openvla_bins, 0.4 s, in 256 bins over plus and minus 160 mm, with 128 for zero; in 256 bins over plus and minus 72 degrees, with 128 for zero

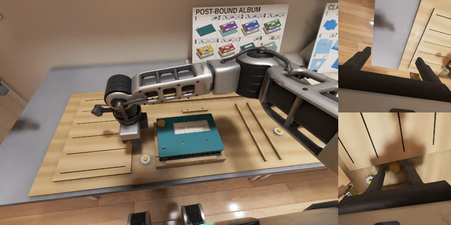R -106 84 481, 0 61 79, -11 -79 61, 50. L -480 -52 358, 0 62 78, 99 -9 7, 110. Base. Head -7 52. Camera 464, 0 -62 -79

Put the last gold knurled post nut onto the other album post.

128 130 131 128 128 128 117 128 128 128 128 128 128 255 128 128 128 128 128
